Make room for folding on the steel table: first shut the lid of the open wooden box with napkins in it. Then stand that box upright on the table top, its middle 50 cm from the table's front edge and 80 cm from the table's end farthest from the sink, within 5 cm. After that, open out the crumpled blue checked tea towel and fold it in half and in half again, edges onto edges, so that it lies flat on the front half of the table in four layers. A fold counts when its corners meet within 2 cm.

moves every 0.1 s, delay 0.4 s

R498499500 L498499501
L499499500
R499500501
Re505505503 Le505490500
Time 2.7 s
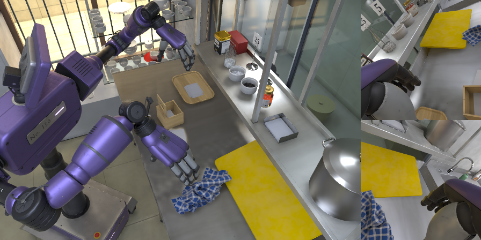C546 R495775447500600500591500459168t526482716i537682718m507683719r478684713l451681680e379731376 L491780642500600500409500541168t526518716i537318718m507317719r478316713l451319680e392788715

hold
Re504503502 L498499500e502487500
Re504503502 Le500486501
Re504501501 Le500485501
Re504502501 Le501486500
Re504500501 L499499501e500485500
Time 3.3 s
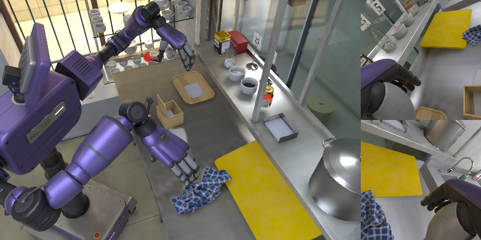C546 R495775447500600500591500459168t526482716i537682718m507683719r478684713l451681680e379730376 L491780642500600500409500541168t526518716i537318718m507317719r478316713l451319680e392788715

R498500500e504500501 L498500501e499484501
Re504499501 Le498483501
Re504499501 Le498482501
Re503497501 Le498481501
R498500501e503497501 Le498481501
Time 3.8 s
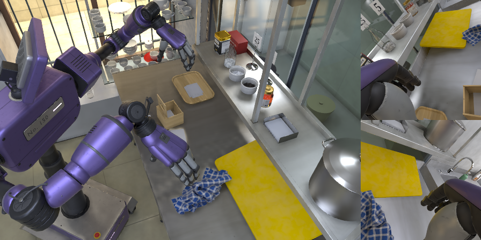C546 R495776447500600500591500459168t526482716i537682718m507683719r478684713l451681680e379726374 L491780642499600500409499541168t526518716i537318718m507317719r478316713l451319680e388784716

Re503497501 Le498480501
Re504497501 Le498479501
Re504497502 Le498479501
Re504496502 Le498479501
Re504496502 Le498478501
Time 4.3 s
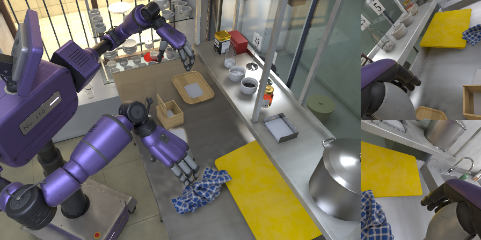C546 R495776447500600500591500459168t526482716i537682718m507683719r478684713l451681680e378722373 L491781642499600500409499541168t526518716i537318718m507317719r478316713l451319680e384780717

Re504496502 Le499477501
Re504496502 Le499478501
Re504497502 Le500477501
Re504497502 Le501477501
Re504497502 Le501478501
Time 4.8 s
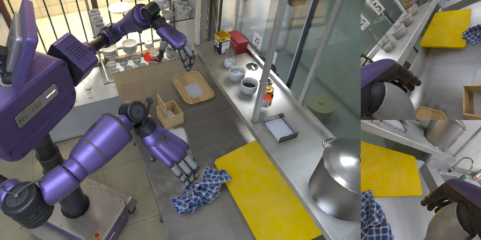C546 R495776447500600500591500459168t526482716i537682718m507683719r478684713l451681680e378716372 L491781642499600500409499541168t526518716i537318718m507317719r478316713l451319680e378774717

Re504497502 Le501477501
Re504496503 Le502476501
Re504496503 Le503476501
Re504497503 Le503477501
Re504498503 Le504476501
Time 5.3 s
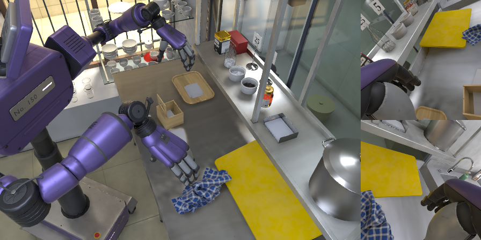C546 R495776447500600500591500459168t526482716i537682718m507683719r478684713l451681680e378711371 L491781642499600500409499541168t526518716i537318718m507317719r478316713l451319680e373767717

Re504498503 Le504476501
Re504497503 L499498500e505476501
Re503497503 Le505476501
R498498501e504497503 Le505475501
Re504496504 Le505474501
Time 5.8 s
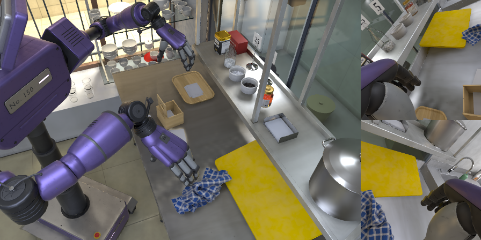C546 R495776447500600500591500459168t526482716i537682718m507683719r478684713l451681680e378704371 L491781642499600500409499541168t526518716i537318718m507317719r478316713l451319680e367759717

Re504498504 Le506477501
Re503501504 Le509480501
Re503502504 L498498501e510482502
R499498500e503502504 Le512483502
Re503502504 Le513484501
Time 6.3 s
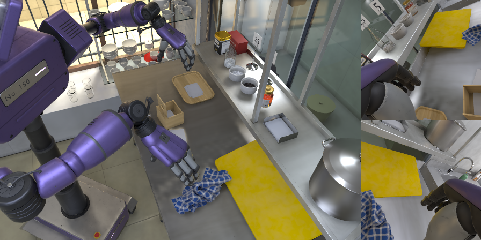C546 R495776447500600500591500459168t526482716i537682718m507683719r478684713l451681680e378699371 L491780642499600500409499541168t526518716i537318718m507317719r478316713l451319680e363751717

L498498500
R498498501 L499498500
Re503505505 Le515486502
hold
hold
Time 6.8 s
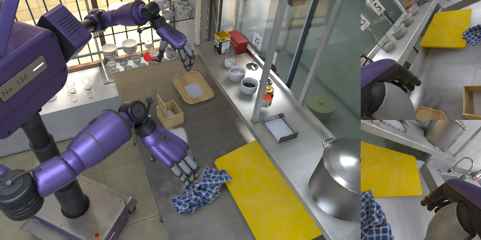C546 R495776447500600500591500459168t526482716i537682718m507683719r478684713l451681680e378697370 L491780642499600500409499541168t526518716i537318718m507317719r478316713l451319680e361748717

hold
hold
hold
hold
Le518498499
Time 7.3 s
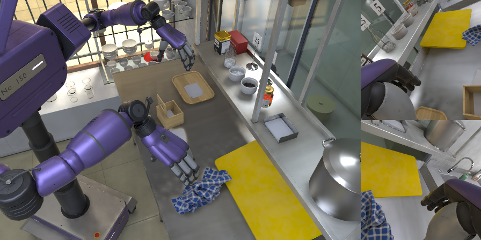C546 R495776447500600500591500459168t526482716i537682718m507683719r478684713l451681680e378696370 L491780642499600500409499541168t526518716i537318718m507317719r478316713l451319680e361748717

Le520506495
Le521507494
Le520505495
Le520506494
Le521507493
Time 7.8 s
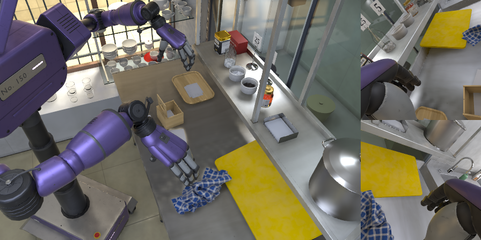C546 R495775447500600500591500459168t526482716i537682718m507683719r478684713l451681680e378697370 L491780642500600500409500541168t526518716i537318718m507317719r478316713l451319680e361752715

Le521507493
Le520507493
hold
Le517495500
hold
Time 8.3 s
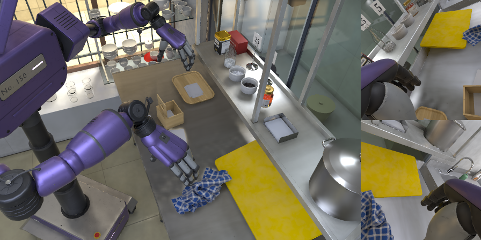C546 R495775447500600500591500459168t526482716i537682718m507683719r478684713l451681680e378697370 L491780642500600500409500541168t526518716i537318718m507317719r478316713l451319680e364761710

hold
hold
L497503495500497500500
L495507488500492500500
L493512480500488500500
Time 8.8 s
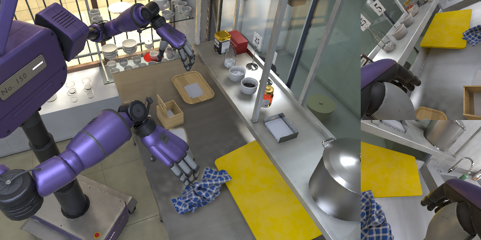C546 R495776447500600500591500459168t526482716i537682718m507683719r478684713l451681680e378697370 L491780642500600500409500541168t526518716i537318718m507317719r478316713l451319680e366765708

L492515475500485499500
L491517471500484499500
L490517470499483499500
L490518470499483500500
L491519470499484500500
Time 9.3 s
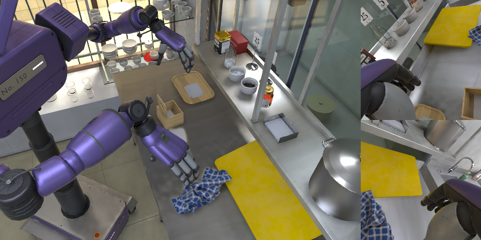C546 R495775447500600500591500459168t526482716i537682718m507683719r478684713l451681680e378697370 L490783637499600500405499530168t526518716i537318718m507317719r478316713l451319680e365765708

L491518470499484500500
L491517471498485501500e550477497
L492514477498488501500e549471498
L494511483498492501500e543469499
L495509486498493502500e542472496
